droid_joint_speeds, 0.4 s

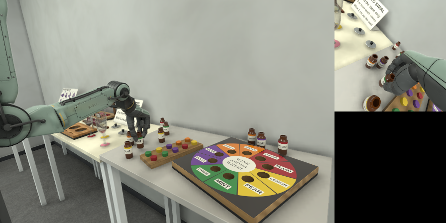R joints 22 -12 112 10 -65 -16, 480 -107 77, 0 0 -100, 99 -12 0, 25, tips 20 32 149, 31 75 150, 8 77 150, -13 49 71. Torso joints 791. Base. Camera -243 -503 384, 92 31 -24, 30 -95 -8

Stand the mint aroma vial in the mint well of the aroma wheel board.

[0.52, 0.01, 0.19, 0.15, -0.24, -0.24, 0.91, -0.002, 0.001, 0.000, 0.000, 0.000, 0.000, 0.000, -0.003, -0.002, -0.001, 0.004, -0.005, 0.000, 0.000, 0.000, 0.000]
